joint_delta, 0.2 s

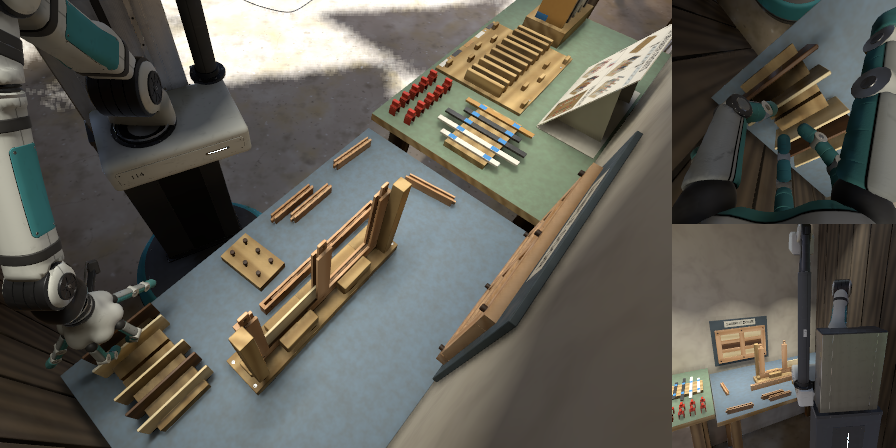R joints 26 23 121 0 36 -47, 463 -192 130, 0 0 -100, 93 37 0, 36, tips 0 -26 147, 112 -37 130, 15 21 146, -15 21 146, -109 -35 133. Torso joints 649. Base. Camera 845 70 934, -46 27 -85, 44 89 5

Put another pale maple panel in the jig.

R499519502500479501493t500505500i500500500m498497500r503496500l496499496 B500500500
